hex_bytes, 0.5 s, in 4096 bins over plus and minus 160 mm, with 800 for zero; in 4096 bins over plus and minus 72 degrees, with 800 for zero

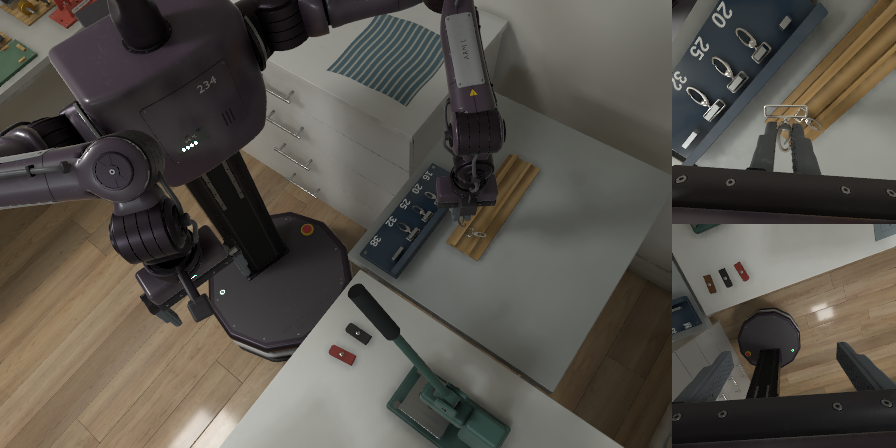R -268 712 266, 0 100 0, -79 0 -61, 110. L 151 1004 525, 0 100 0, 100 0 0, 15. Base. Camera 1090, -10 88 46, 99 11 0

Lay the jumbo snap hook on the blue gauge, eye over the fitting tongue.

8008048008008008000006FA4988067FD805E75E1E800800800
